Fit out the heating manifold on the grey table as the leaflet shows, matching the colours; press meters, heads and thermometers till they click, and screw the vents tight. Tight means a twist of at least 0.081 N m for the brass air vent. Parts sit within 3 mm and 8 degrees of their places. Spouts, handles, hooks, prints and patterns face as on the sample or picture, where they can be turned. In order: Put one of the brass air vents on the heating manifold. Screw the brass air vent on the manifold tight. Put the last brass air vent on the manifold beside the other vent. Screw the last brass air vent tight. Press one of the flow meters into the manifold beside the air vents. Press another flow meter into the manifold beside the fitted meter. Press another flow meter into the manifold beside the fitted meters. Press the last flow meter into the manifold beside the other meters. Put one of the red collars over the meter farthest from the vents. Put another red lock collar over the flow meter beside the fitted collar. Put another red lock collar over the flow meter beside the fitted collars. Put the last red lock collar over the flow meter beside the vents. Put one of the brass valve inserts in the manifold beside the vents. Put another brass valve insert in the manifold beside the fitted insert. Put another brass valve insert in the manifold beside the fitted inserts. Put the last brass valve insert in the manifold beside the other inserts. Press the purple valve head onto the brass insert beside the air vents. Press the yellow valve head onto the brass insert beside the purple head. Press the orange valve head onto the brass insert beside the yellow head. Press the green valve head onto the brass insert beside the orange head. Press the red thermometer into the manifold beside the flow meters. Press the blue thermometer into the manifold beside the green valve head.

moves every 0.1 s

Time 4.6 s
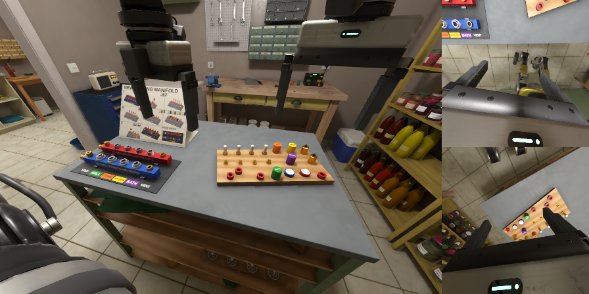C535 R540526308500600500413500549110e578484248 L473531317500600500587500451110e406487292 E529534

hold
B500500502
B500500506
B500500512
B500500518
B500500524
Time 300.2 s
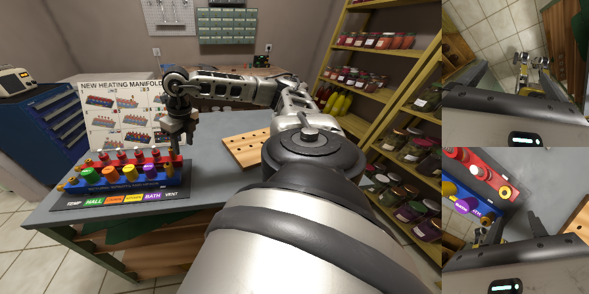C539 R470579348491599506555500584051e544534349 L408530201500600500548500588110e434485135 E438538

R551505516501494501500
R552505517501494502500
R551505517501494502500
R551505516501494501500e544489466
R551504516501494501500e541491463
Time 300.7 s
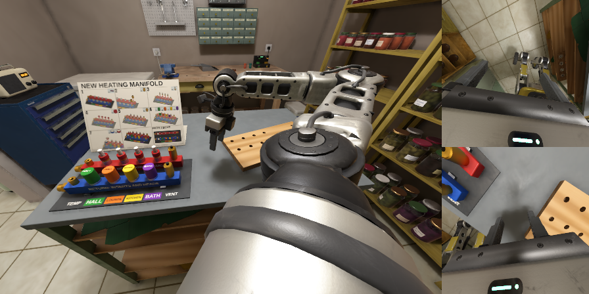C539 R498582357486599506545500589051e572527333 L408530201500600500548500588110e434485135 E438538

R551504517501493502500e536493462
R551505516501493502500e530494463
R551505516501494502500e524498466
R551505516501494502500e520499468
R551505516501493502500e516502472
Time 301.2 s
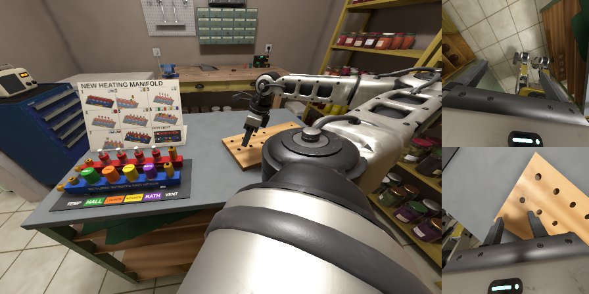C539 R523584365481598506535501594051e587525313 L408530201500600500548500588110e434485135 E438538

R551505516501493501500e513504476
R551505516501494501500e509506482
R551505516501494502500
R551505516501493502500
R551505516501493501500
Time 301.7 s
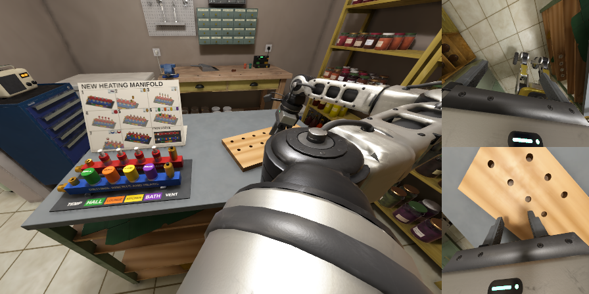C539 R552587373477597505523500597051e592528304 L408530202500600500548500588110e434485135 E438538

R551505516501494501500
R551505516500494502500e498508506
R550504516500493502500e496511510
R547505515501494501500
R544505514501494501500
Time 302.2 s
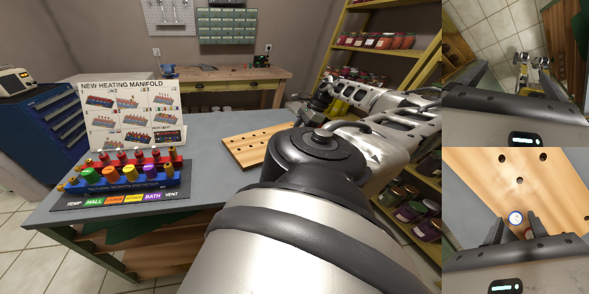C539 R579590381472596503512500599051e591532307 L408530201500600500548500588110e434485135 E438538

R540506513500495501500
R534508511500496501500
R523509507500497500500
R512508504
hold
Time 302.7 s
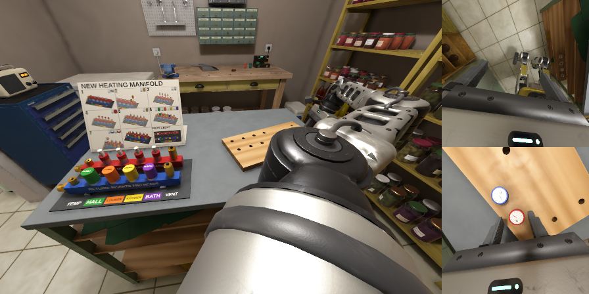C539 R595594386470595501505501600051e585535318 L408530201500600500548500588110e434485135 E438538

hold
R500500500
hold
hold
R500506500
R500512501
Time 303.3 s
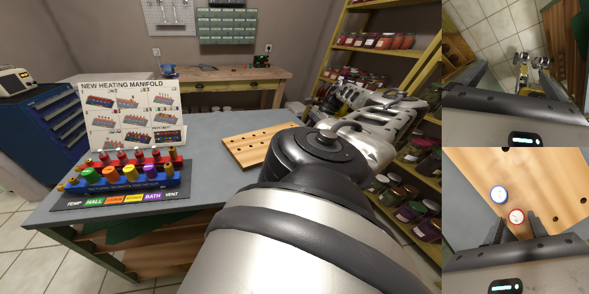C539 R595595386471596501505501600051e585536318 L408530202500600500548500588110e434485135 E438538

R500513501
R500510500
R499506500
hold
R500500500
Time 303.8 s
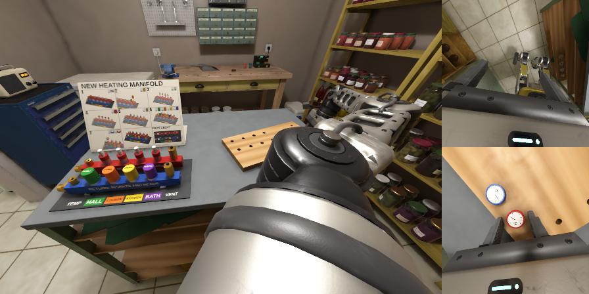C539 R594599386471596501505500600051e585538318 L408530202500600500548500588110e434485135 E438538

R500500500501500500478
hold
hold
hold
R501498500500500500492
R501491500
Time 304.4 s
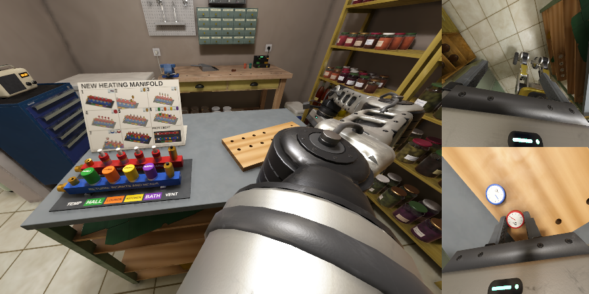C539 R594599386471596502505500600035e585537318 L408530202500600500548500588110e434485135 E438538

R500483500
R499471499
R496461499
R488460498500502501500e505484492
R478465497499504501500e506488489
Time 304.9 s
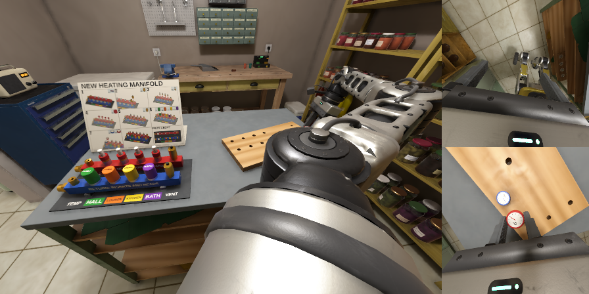C539 R592583386471596502506499600035e587530315 L408530202500600500548500588110e434485135 E438538

R467475495499506500500
R458486494500507500500
R451493493500508501500
R448496493500509501500
R447498492500510501500
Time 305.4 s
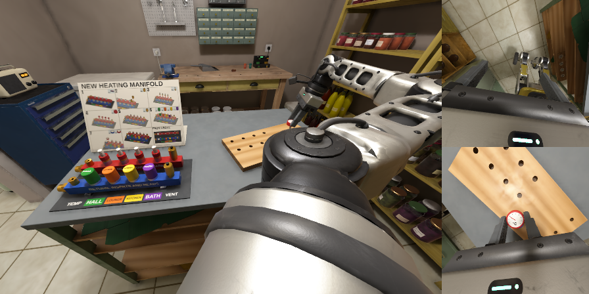C539 R569575382471596506520500598035e590526307 L408530202500600500548500588110e434485135 E438538

R446499492500510501500e501500498
R446498492500509500500
R445498492500509500500
R446498492500510501500
R446497492500510501500
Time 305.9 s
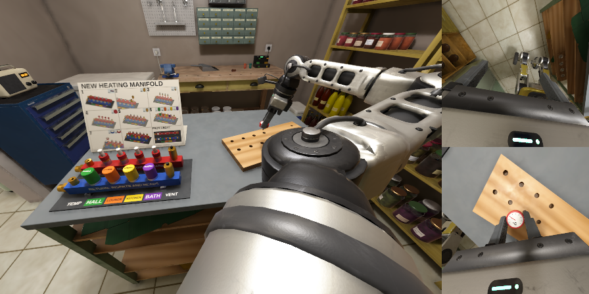C539 R543574379473596511536499593035e589523309 L408530201500600500548500588110e434485135 E438538

R447498492499510501500e490496518
R447498492499510501500e487498522
R447498493500509500500e484500526
R447498492500509500500e480501529
R446498492500510500500e477504531
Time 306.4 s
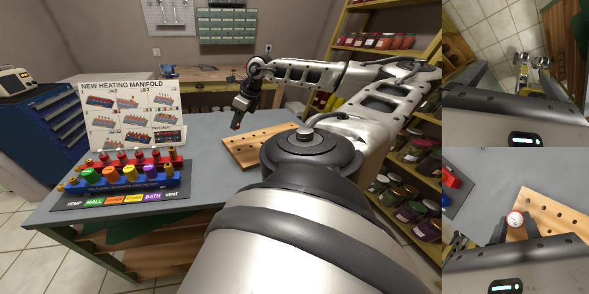C539 R513573375475596515552500586035e581522322 L408530202500600500548500588110e434485135 E438538

R447498492500510500500
R447497493500510501500
R447497493500510501500
R447498492500510500500
R447498492500510500500
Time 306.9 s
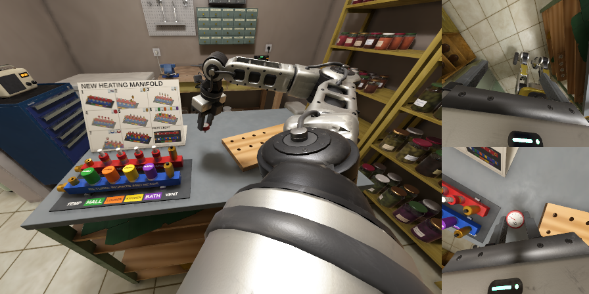C539 R481571370479596520568500573035e562528341 L408530201500600500548500588110e434485135 E438538

R447498492500510500500
R446498492500509501500
R446498492500509501500
R447498492500509500500e441513510
R447497492501510500500e440507505
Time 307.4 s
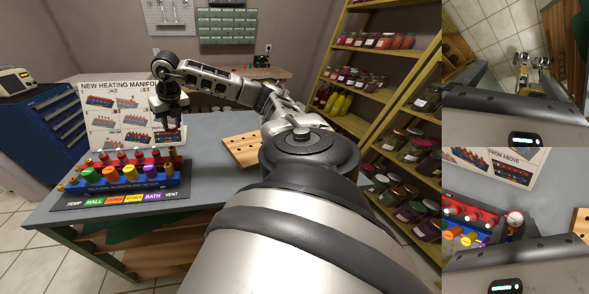C539 R452571366482596523580500560035e531539352 L408530202500600500548500588110e434485135 E438538

R446497491501510500500
R446498491500509500500
R447498491500509501500
R447498492500509501500
R447498492501509500500
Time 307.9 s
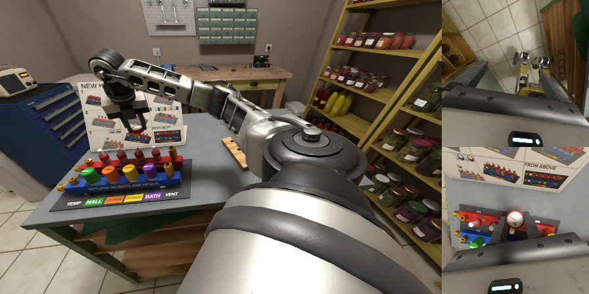C539 R423569362487596526590500544035e498539348 L408530201500600500548500588110e434485135 E438538

R449498492501508500500
R453499492500508501500
R458501494500507501500
R464503495501506501500
R476505497501504501500
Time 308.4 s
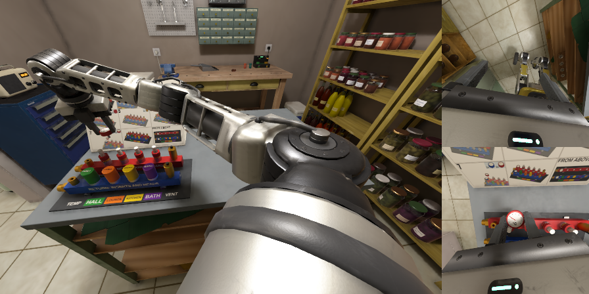C539 R398569359492596528595499530035e472534333 L408530202500600500548500588110e434485135 E438538

R488507499
R495505501
hold
hold
hold
B500500501
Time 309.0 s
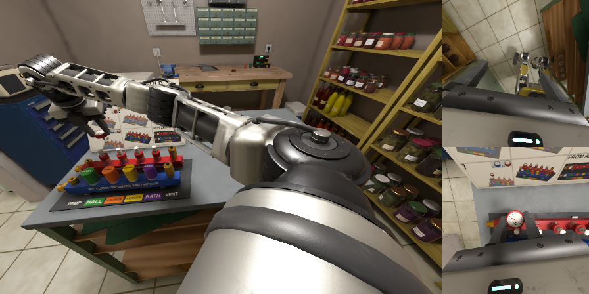C539 R395571358491595529596500529035e469534330 L408530202500600500548500588110e434485135 E438538

B500500511
B500500526
R499499498 L500500499 B500500537
B500500534
B500500520
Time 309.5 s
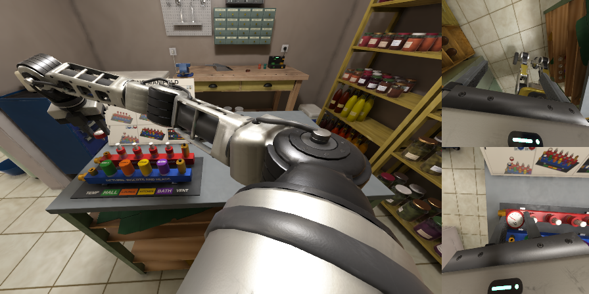C539 R395571358491595529596500529035e469534330 L408530201500600500548500588110e434485135 E438538

R501501502
hold
hold
hold
R499506499
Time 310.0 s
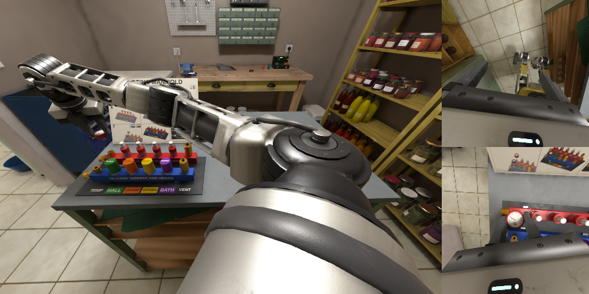C539 R395571358491595529596500529035e469534330 L408530201500600500548500588110e434485135 E438538

R499514499
R499520499
R499523499
R499519499
R500512500
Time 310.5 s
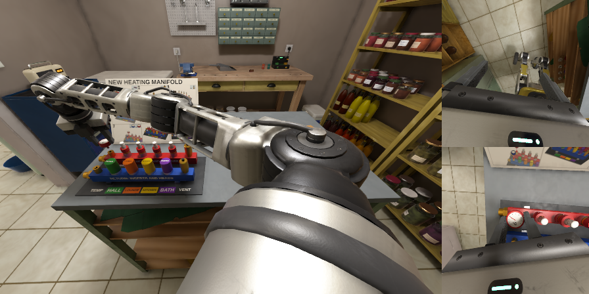C539 R394581358491595529596500529035e470539330 L408530201500600500548500588110e434485135 E438538

R500505500
hold
hold
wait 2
R500502500
R499504500
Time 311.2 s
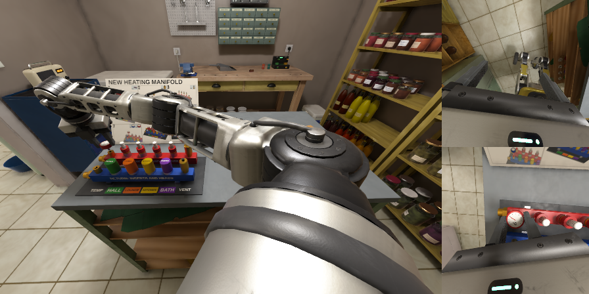C539 R394582358491595529596500529035e470539330 L408530201500600500548500588110e434485135 E438538

R499507500
R500510500
R500511501
R500512500499500500500
R500514500
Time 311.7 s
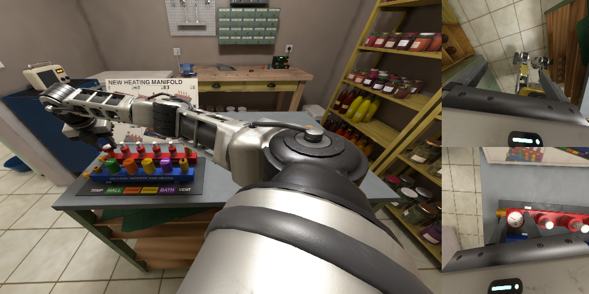C539 R394586358491595529596500529035e470541330 L408530201500600500548500588110e434485135 E438538

R499515501
R500512501
hold
hold
hold
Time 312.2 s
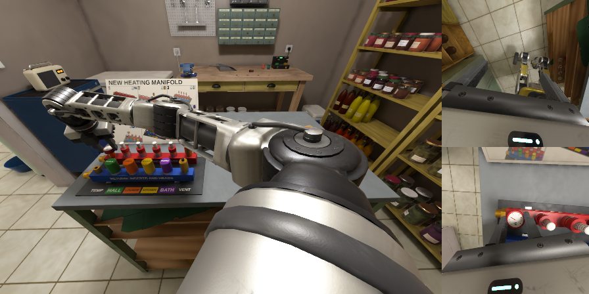C539 R394588358491595529596500529035e469542330 L408530201500600500548500588110e433485135 E438538

R499516502
R499520503
R499518503
hold
hold
R500513502
